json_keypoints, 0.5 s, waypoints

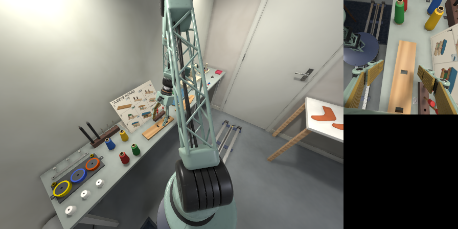R 530 -318 114, 2 44 -90, 100 -6 0, 112. Base. Camera 29 146 850, 44 -56 -70, -79 -61 0
{"arm": {"points": [527.8, -370.6, 222.3, 464.7, -314.2, 114.7, 596.3, -322.3, 114.0]}, "base": [0.0, 0.0, 0.000]}

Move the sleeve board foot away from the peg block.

{"arm": {"points": [546.9, -345.9, 150.9, 485.8, -286.4, 43.8, 617.2, -296.8, 44.1]}}
